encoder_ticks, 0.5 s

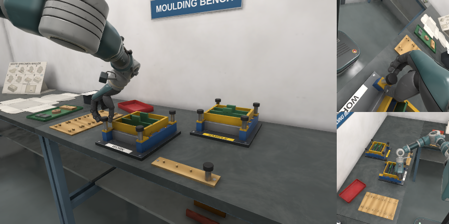R joints 54 66 -77 98 112 -63 -85, 415 -218 102, -1 1 -100, -22 97 2, 32, tips 14 23 124, 24 69 125, 6 71 125, -10 41 60, -22 40 54. Torso joints 791. Base. Camera -40 -820 347, 79 54 -30, 56 -83 -3
2662,2795,1166,3163,3325,1326,1081,32,14,23,124,24,69,125,6,71,125,-10,41,60,-22,40,54,791,0,0,2048

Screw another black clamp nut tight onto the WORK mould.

2719,2707,1140,3093,3300,1119,858,32,15,24,124,24,70,125,6,71,125,-10,41,64,-22,40,58,791,0,0,2048
